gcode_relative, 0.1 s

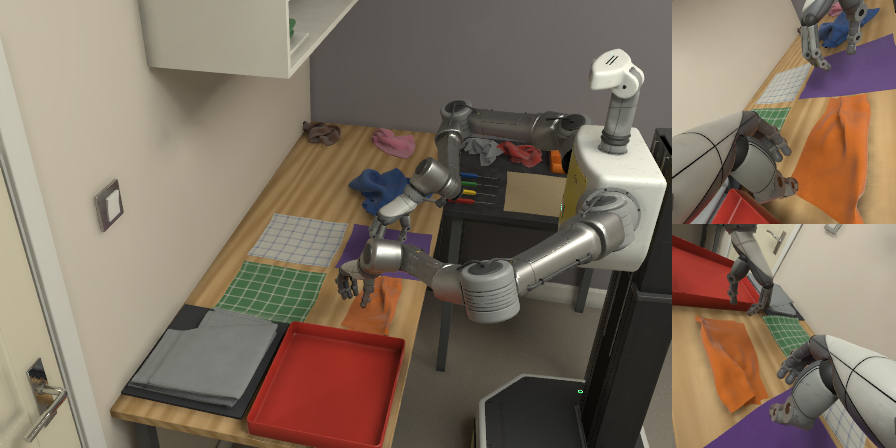R 585 -39 118, 5 2 -100, 88 47 5, 38, tips 14 24 134, 25 78 136, 7 78 135, -12 78 131. L 649 186 91, 1 -1 -100, -67 74 -1, 32, tips 15 -26 135, 25 -75 135, 6 -75 135, -12 -75 132. Base. Camera 493 1594 1195, 13 -84 -53, -99 -15 0

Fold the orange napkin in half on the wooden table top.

T1 G91 G1 X0.0 Y-2.6 Z0.5 A-0.1 B0.3 C1.9 S37.8
T2 G91 G1 X3.4 Y-1.1 Z-2.4 A0.3 B0.0 C-3.2 S32.1
